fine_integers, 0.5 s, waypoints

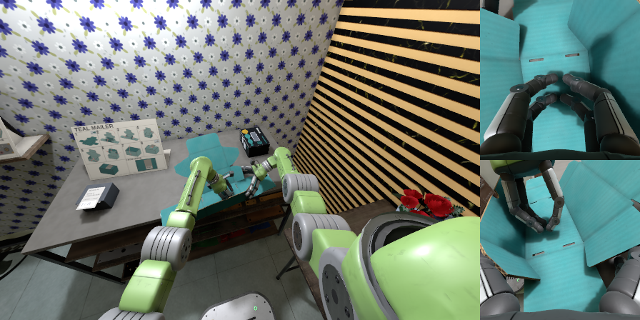R 610 -177 837, -3 83 -55, 99 -7 -15, 126, tips 18 -101 127, 18 103 128, -18 95 134, -18 -95 134. L 580 -99 825, 0 -41 -91, -100 0 -1, 6, tips 18 11 146, 18 -11 147, -18 -12 146, -18 8 146. Base. Camera 110 -24 1526, 69 -20 -70, -28 -96 0
60951,-17706,83747,-17122,-14783,-7653,12610,1836,-10075,12708,1842,10253,12832,-1842,9476,13375,-1842,-9474,13382,57987,-9860,82499,19874,-19918,4335,624,1844,1125,14629,1842,-1100,14667,-1842,-1208,14582,-1842,823,14575,0,0,0

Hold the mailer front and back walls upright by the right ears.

59597,-17020,83785,-17252,-14817,-8200,12610,1839,-9309,13272,1842,9404,13454,-1842,8878,13668,-1842,-8967,13659,57682,-9942,81279,19762,-19832,4297,653,1844,1132,14709,1842,-1092,14670,-1842,-1803,14980,-1842,1620,14873,-12,-10,-3
